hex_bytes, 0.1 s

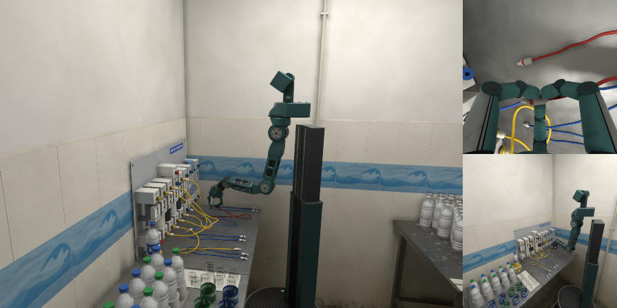R -124 756 1889, -24 96 10, 66 24 -71, 10, tips 0 -9 134, 9 5 135, -18 10 136. Base. Camera 849, 0 20 98, 100 -1 0

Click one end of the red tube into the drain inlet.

8297696EA894836852FFF800800800800800800800800800800800800
